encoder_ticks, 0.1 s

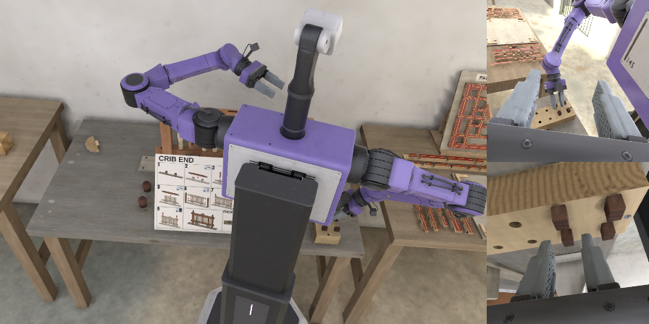R joints 39 78 90 120 -67 -45 -75, 256 -193 87, -17 62 -77, -96 -26 0, 32. L joints 94 79 95 125 145 72 -94, 355 109 524, -24 -94 -25, -97 25 1, 60. Torso joints 831. Base. Camera -789 -69 1276, 70 16 -69, 29 -95 7
2487,2938,3070,3417,1287,1539,1191,32,3113,2946,3128,3470,3702,2865,983,60,831,0,0,2048

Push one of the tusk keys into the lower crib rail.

2452,2901,3083,3399,1243,1560,1211,32,3114,2946,3129,3471,3702,2865,984,60,830,0,0,2048
